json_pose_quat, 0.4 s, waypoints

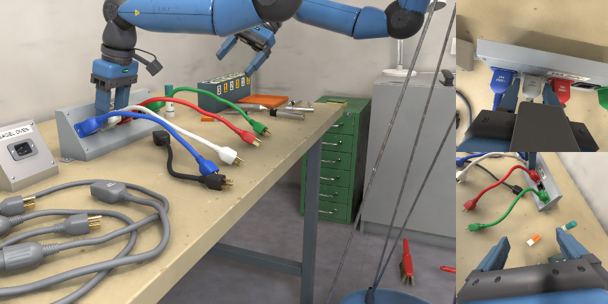R 546 -48 165, 34 64 -69, 92 -7 39, 94. L 641 320 83, 25 3 -97, 12 -99 0, 48. Camera -82 947 291, 52 -79 -31, -84 -55 -1
{"right": {"position": [0.546, -0.048, 0.165], "rotation": [0.100, -0.624, -0.674, -0.382], "gripper": 0.094}, "left": {"position": [0.641, 0.320, 0.083], "rotation": [0.009, -0.990, -0.060, -0.126], "gripper": 0.048}}

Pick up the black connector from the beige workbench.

{"right": {"position": [0.546, -0.047, 0.165]}, "left": {"position": [0.570, 0.293, 0.129], "rotation": [0.001, -0.981, -0.001, -0.192]}}
